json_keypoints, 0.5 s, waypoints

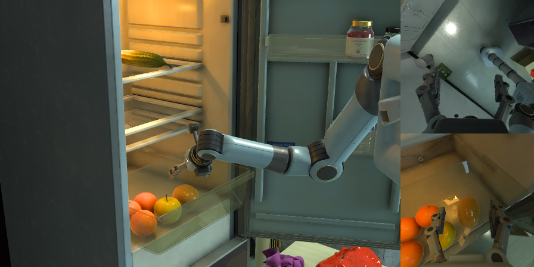R 484 -567 125, 21 -75 -63, -96 -27 0, 88. L 354 586 619, 0 0 -100, 0 -100 0, 104. Camera 595 880 700, -10 -95 -30, -99 10 0
{"right": {"points": [459.2, -477.5, 200.7, 535.8, -552.6, 124.6, 431.9, -581.2, 124.5]}, "left": {"points": [354.3, 585.6, 738.7, 354.2, 523.6, 618.7, 354.1, 647.6, 618.7]}}

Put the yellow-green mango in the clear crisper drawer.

{"right": {"points": [448.6, -435.9, 280.5, 524.8, -511.4, 204.3, 420.7, -539.5, 204.4]}, "left": {"points": [354.1, 585.8, 738.7, 354.1, 523.7, 618.7, 354.0, 647.7, 618.7]}}
